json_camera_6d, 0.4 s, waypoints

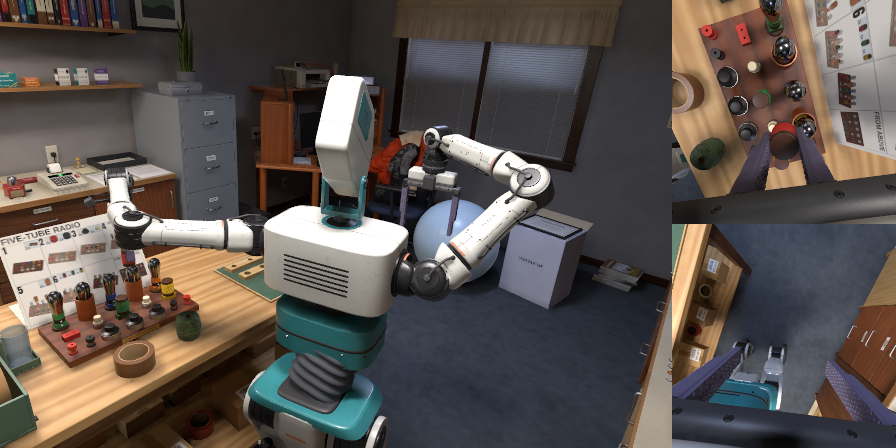R 263 5 1307, -5 93 37, 90 21 -38, 128. L -673 101 1446, -5 92 38, -67 -31 68, 36. Base. Camera 884, 5 -93 -37
{"right": {"position": [0.263, 0.005, 1.307], "rotation": [0.430, -0.316, 0.846, 0.901, 0.205, -0.382], "gripper": 0.128}, "left": {"position": [-0.673, 0.101, 1.446], "rotation": [-0.742, 0.220, -0.633, -0.669, -0.311, 0.675], "gripper": 0.036}, "base": [0.000, 0.000, 0.000]}

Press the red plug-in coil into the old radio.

{"right": {"position": [0.263, 0.005, 1.307], "rotation": [0.430, -0.316, 0.846, 0.901, 0.205, -0.382], "gripper": 0.128}, "left": {"position": [-0.748, 0.148, 1.325], "rotation": [-0.741, 0.216, -0.636, -0.669, -0.309, 0.676], "gripper": 0.000}, "base": [0.000, 0.000, 0.000]}
